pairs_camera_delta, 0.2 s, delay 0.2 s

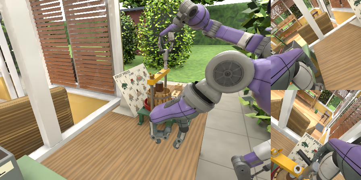R 171 -226 855, 5 93 36, -88 -13 45, 24, tips 16 26 124, 24 65 125, 6 66 125, -10 43 56. L 80 131 388, 5 93 37, 91 11 -39, 18, tips 15 -24 124, 15 -69 125, 7 -44 74, -10 -40 66. Base. Camera 529, -4 -93 -37

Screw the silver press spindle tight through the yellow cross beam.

R: position x=-34 y=+5 z=-5 rotation rx=+0.1 ry=+0.0 rz=+0.4 grip=-15 thumb thumb_x=+2 thumb_y=+19 thumb_z=-5 index index_x=-2 index_y=-10 index_z=-3 middle middle_x=+0 middle_y=-10 middle_z=-4 ring ring_x=+0 ring_y=+0 ring_z=+0 | L: position x=+1 y=-1 z=+0 rotation rx=+0.1 ry=+0.0 rz=+0.0 grip=+1 thumb thumb_x=+0 thumb_y=+0 thumb_z=+0 index index_x=+0 index_y=+0 index_z=+0 middle middle_x=+0 middle_y=+0 middle_z=+0 ring ring_x=+0 ring_y=+0 ring_z=-1 | base forward=+0 left=+0 turn_left=+0.0
